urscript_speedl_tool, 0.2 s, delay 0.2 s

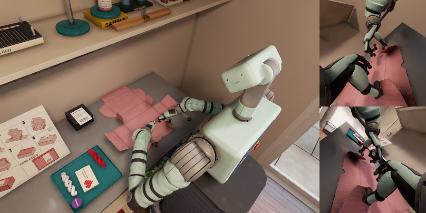R 121 961 756, -33 94 -8, -91 -34 -23, 26, tips 12 13 91, 13 65 92, 5 37 62. L 52 960 690, 10 94 32, -27 33 -90, 26, tips 13 -12 91, 13 -65 91, 5 -37 63. Base. Camera 1017, 8 73 68, 99 -10 0

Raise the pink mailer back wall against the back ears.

speedl(in_tool([0.001, -0.002, -0.012, 0.06, 0.02, 0.00]), a=5) # right
rq_move(173) # right
set_thumb([0.000, 0.000, 0.000]) # right
set_index([0.000, 0.000, 0.000]) # right
set_middle([0.000, 0.000, 0.000]) # right
speedl(in_tool([0.000, -0.002, -0.014, -0.03, -0.01, 0.01]), a=5) # left
rq_move(175) # left
set_thumb([0.002, -0.005, 0.000]) # left
set_index([0.000, 0.000, 0.000]) # left
set_middle([0.000, 0.000, 0.000]) # left
set_base([0.000, 0.000, 0.00])
